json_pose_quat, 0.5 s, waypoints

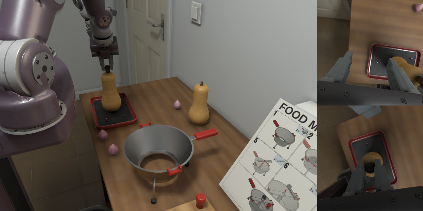R 295 213 216, 8 38 -92, 98 -18 1, 21. L 335 347 232, 34 -3 -94, -9 -100 0, 70. Base. Camera 138 -673 574, 33 78 -52, 92 -39 0
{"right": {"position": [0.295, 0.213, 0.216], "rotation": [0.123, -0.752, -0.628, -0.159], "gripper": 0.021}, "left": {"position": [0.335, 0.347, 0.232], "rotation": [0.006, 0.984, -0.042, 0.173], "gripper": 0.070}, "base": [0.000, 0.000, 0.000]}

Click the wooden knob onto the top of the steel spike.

{"right": {"position": [0.295, 0.213, 0.214], "rotation": [0.121, -0.753, -0.629, -0.153], "gripper": 0.000}, "left": {"position": [0.335, 0.347, 0.231]}}
